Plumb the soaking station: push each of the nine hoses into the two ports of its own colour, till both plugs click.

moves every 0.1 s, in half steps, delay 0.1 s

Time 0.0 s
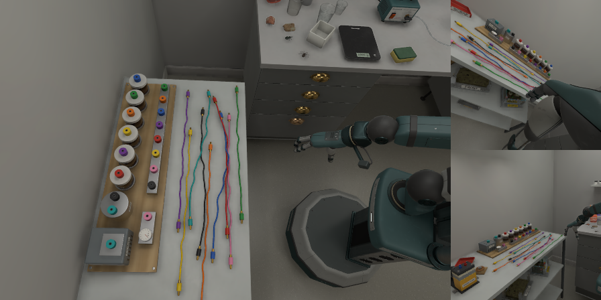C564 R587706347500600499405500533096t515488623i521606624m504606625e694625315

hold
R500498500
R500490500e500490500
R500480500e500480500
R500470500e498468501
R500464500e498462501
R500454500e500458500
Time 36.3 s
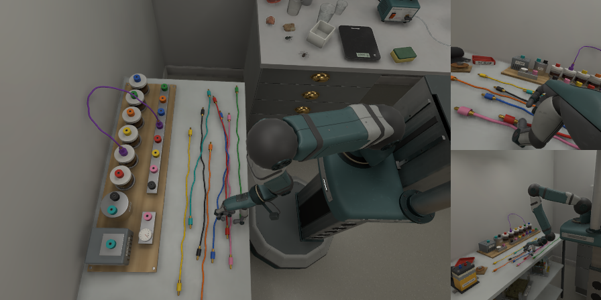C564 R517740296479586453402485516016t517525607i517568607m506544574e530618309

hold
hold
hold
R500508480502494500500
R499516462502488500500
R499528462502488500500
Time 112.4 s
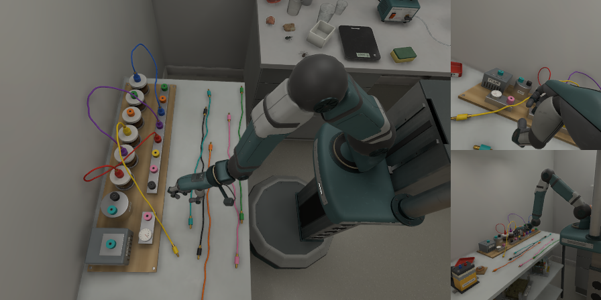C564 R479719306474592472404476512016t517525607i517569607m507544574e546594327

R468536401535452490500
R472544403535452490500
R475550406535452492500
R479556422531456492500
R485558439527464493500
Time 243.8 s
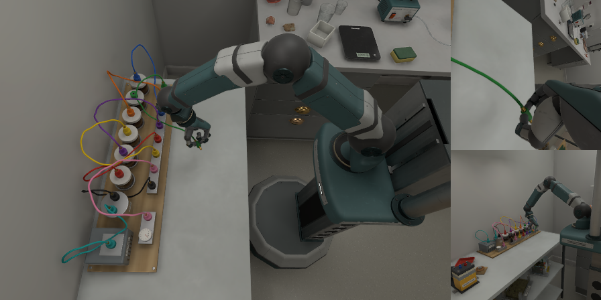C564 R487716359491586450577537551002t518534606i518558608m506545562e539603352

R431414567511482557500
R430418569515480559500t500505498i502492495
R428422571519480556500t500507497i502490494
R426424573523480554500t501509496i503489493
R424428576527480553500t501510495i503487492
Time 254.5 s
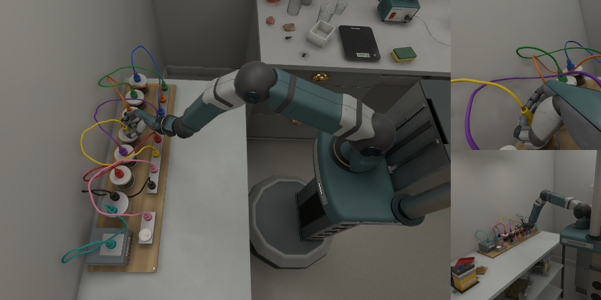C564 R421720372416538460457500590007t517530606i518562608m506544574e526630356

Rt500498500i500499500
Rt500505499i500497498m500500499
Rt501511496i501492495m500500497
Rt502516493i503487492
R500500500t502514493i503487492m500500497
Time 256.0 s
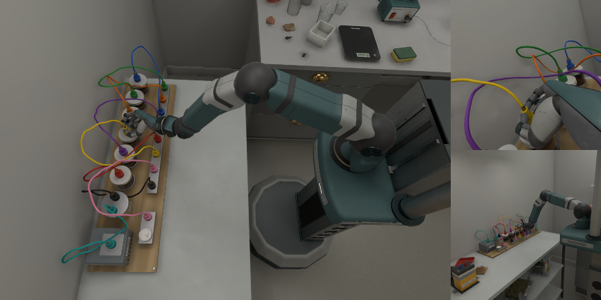C564 R421721372416537460457500590001t518535605i519558608m506544565e526631356

hold
hold
hold
R502508500t499510496i501488494
R500498502t500503499i500496498
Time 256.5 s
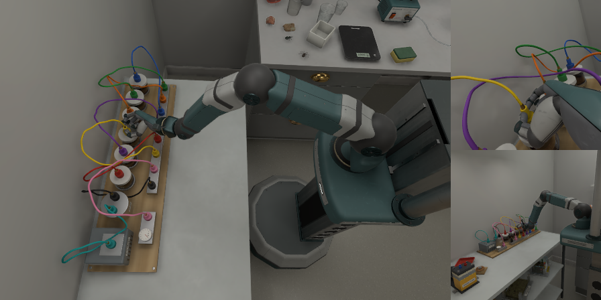C564 R421721372416537460457499590001t520535605i519558608m506545563e525632356

R500498502t500499500i500501500
R502500502t501497501i501503500
R514498502t500495500i500504499
R532494502t498490500i499510499m500499505
R556492497500502500500t498493500i499510499m500498507
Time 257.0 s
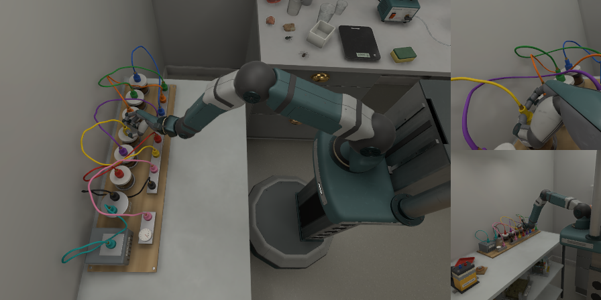C564 R423721373416538460457500590008t520530606i519562608m506545563e526630357

R576490493t498497501i499506500m500498508
R601492486500502500500i499501500m500500506
R620492478m500501504
R630492472t499500500
R632490472500502500500i500499500
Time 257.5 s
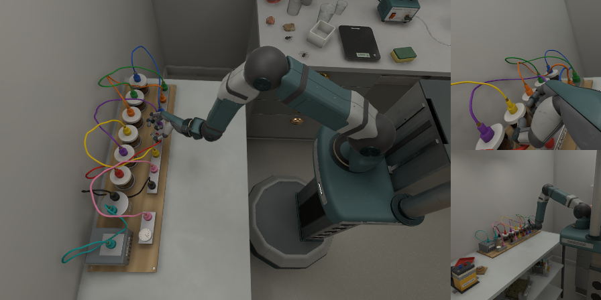C564 R448719370416538462459500591015t518526606i517569607m506543573e530619357

R629490486498504500500m500500501
R616492510498508502500
R580504559500516502500
R541514604500524500500
R512522630500526500500
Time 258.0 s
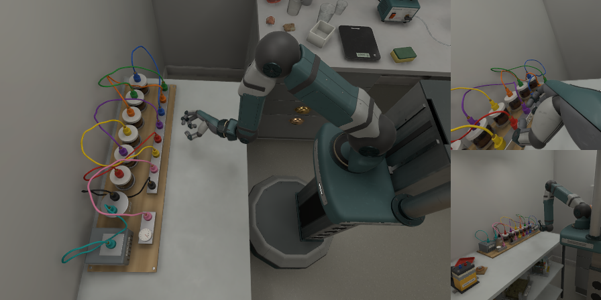C564 R475717376412537470468500595016t517525606i517568607m506543574e535612361

R498524635500526500500
R488524636500524500500
R478522638500522500500
R464520633500518500500
R447518625500514500500
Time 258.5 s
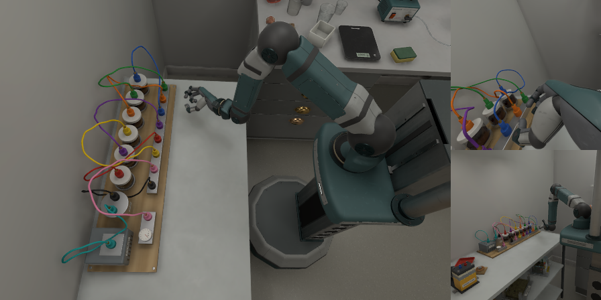C564 R472723410408537489488500599016t517525606i517568607m506543574e539619377

R422516608
R404514590
R409514567
R427518547
R457528527
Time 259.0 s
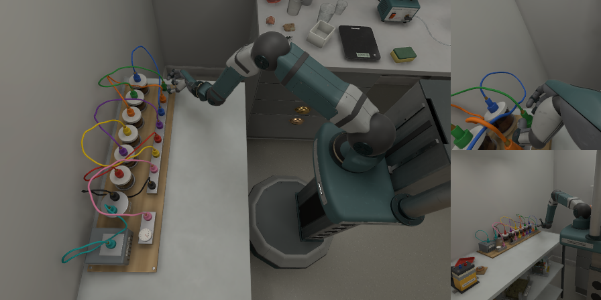C564 R451728433407537493492500600016t517525606i517568607m506543574e538632384

R481536512
R497526504
hold
hold
R500500500
Rt501505500i501495500
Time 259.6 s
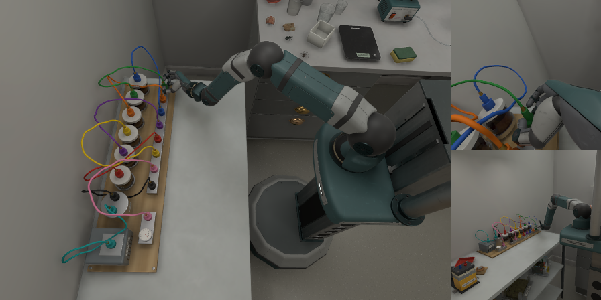C564 R447733435407537493492500600016t517525606i517568607m506543574e536641385

hold
Ri500495500
Rt500502500i500495500
Ri500495500
Rt500502500i501495500
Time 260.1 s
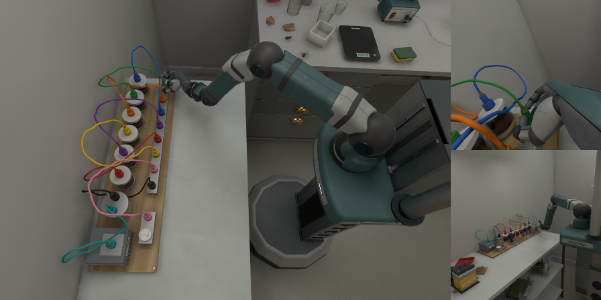C564 R447733435407537493492500600007t518531607i518562608m506543574e536641385

Rt500503500i501495500
Rt500504500i500501500
Rt500499499i500499499
Rt501505497i501494497m500500498
Rt501510494i502487493m500500497
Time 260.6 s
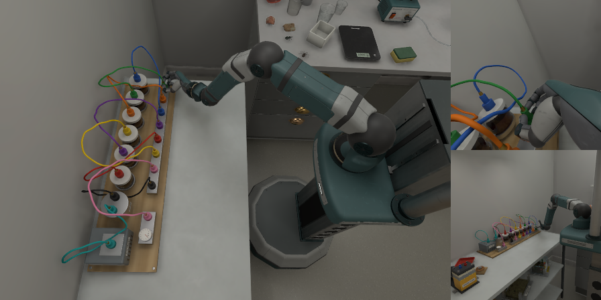C564 R447733435407537493492500600004t518532606i518560608m506544574e536641385

Rt502515492i503484491m500500497
Ri503485491m500500497
Rt501515493i503484491m500500497
Ri503484490m500500497
Rm500500497
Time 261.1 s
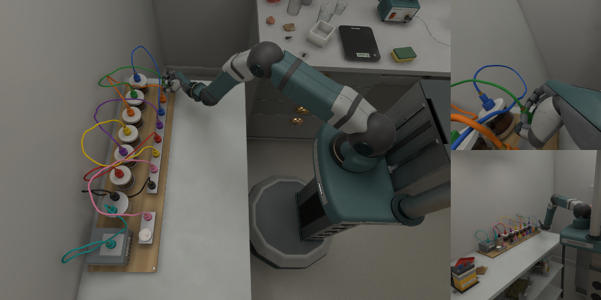C564 R447733435407537493492500600002t518534606i519558608m507544569e536641385

Rt501514492m500500497
hold
R500508498t502514492m500500497
R500516496500498498500
R499522494
R499526494m500501498
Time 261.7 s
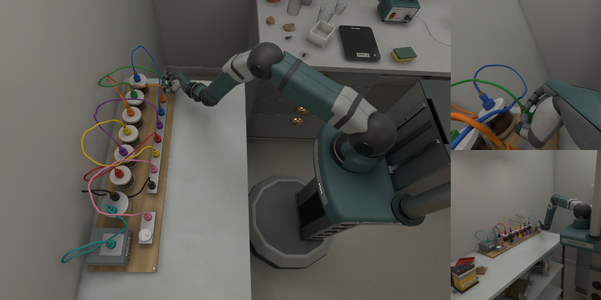C564 R447734435407537493492500600001t519535605i519558608m507544564e536642385

R500526496500500498500
R502524496
hold
hold
R502524496
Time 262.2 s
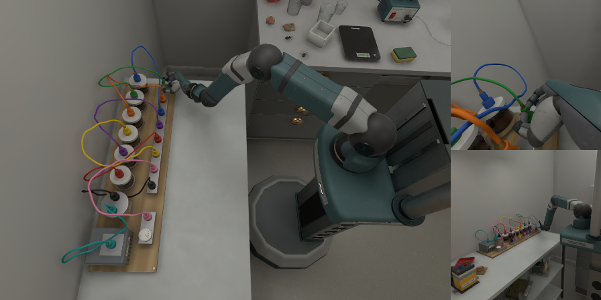C564 R447735435407537493492499600001t520535604i519558608m507545563e536643385

R502528496
hold
hold
hold
R502508498t499507497i501492496
R500498500t500500499i500499500
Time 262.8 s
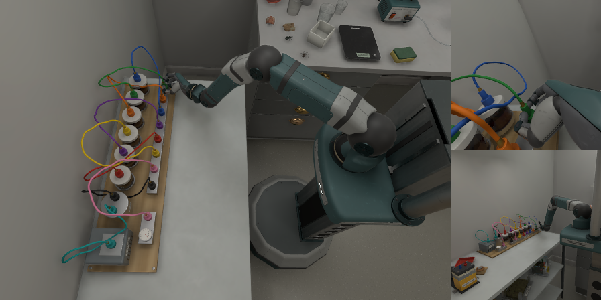C564 R446736435407537492491499600001t520536604i519558607m507545563e535644385

R498498500t500498501i500502500
R502498500t501496501i500503500
R514496496t499491501i499509499m500499503
R531494492500502500500t498491502i499509499m500499506
R550488482t498494501i499507499
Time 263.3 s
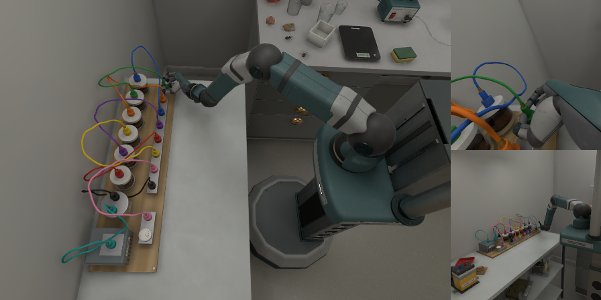C564 R447735435408538492492500600008t520531605i518563608m507544563e536642385

R565484470500502500500t498498501i499502500m500500506
R583482454m500500506
R599482438i500499501
R608484429
R606486429500500502500
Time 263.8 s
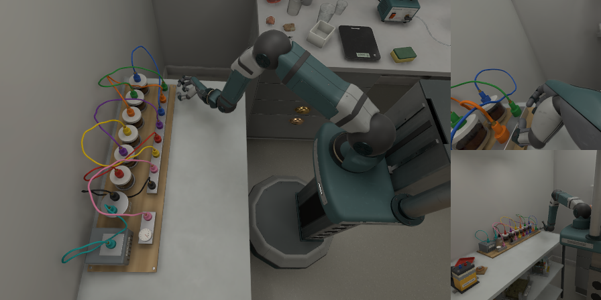C564 R466731426408538494493500600016t518525606i517569607m507543573e539630385

R593490436m500500501
R576492447498500500500
R556494459
R539496471500500500500
R520498483
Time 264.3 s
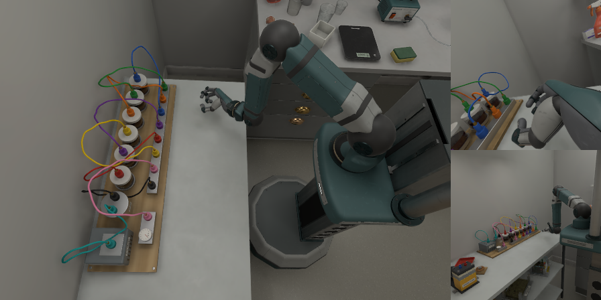C564 R489728411408538495495500600016t517525606i517569608m507543574e541623384

hold
hold
hold
hold
hold
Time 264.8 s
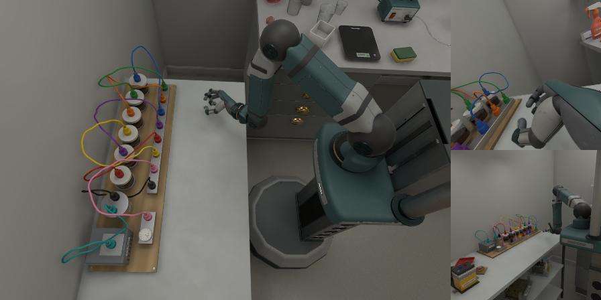C564 R492728409408538495494500600016t517525606i517569608m507543574e541623384

hold
hold
hold
hold
hold
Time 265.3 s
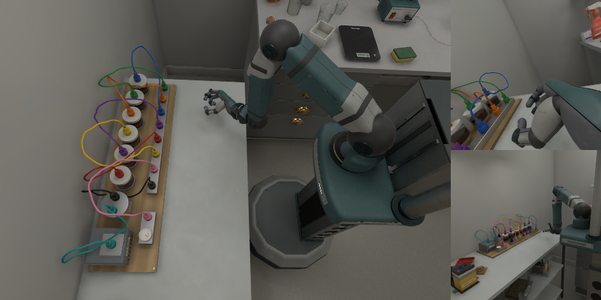C564 R491728409408538495494500600016t517525606i517569608m507543574e541623384

done
